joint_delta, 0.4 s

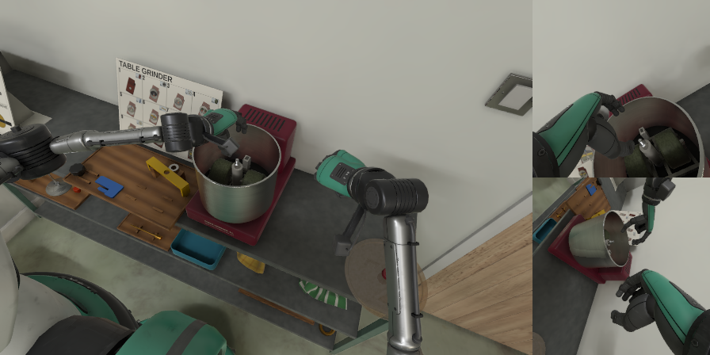R joints 20 62 9 118 81 -77 -53, 474 -329 359, 53 -21 -82, 37 93 -1, 26, tips 15 26 124, 21 67 125, 4 67 125, -13 68 122, -27 70 109. L joints 73 20 -69 103 23 -83 71, 548 -54 316, 33 -13 -94, -94 5 -33, 58, tips 15 -12 124, 23 -85 125, 6 -85 125, -10 -40 66, -21 -39 59. Torso joints 335. Base. Camera 68 -275 833, 60 16 -78, 34 -94 8

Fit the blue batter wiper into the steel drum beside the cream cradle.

R501500499500499500500499t500500500i501500500m500501500r500500500l500501500 L463689530632517549461501t500502500i500501500m500501500r500500500l500500500 B500500500
